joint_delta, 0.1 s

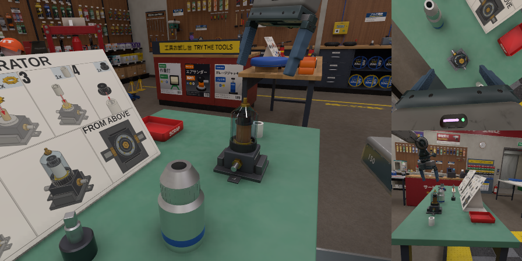R joints -18 1 -6 111 7 52 143, 490 111 1035, 26 15 -95, 69 -72 7, 110. Torso joints 412. Camera 518 579 1085, 21 -90 -38, -98 -22 -3

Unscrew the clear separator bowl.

R487590503419442593652500
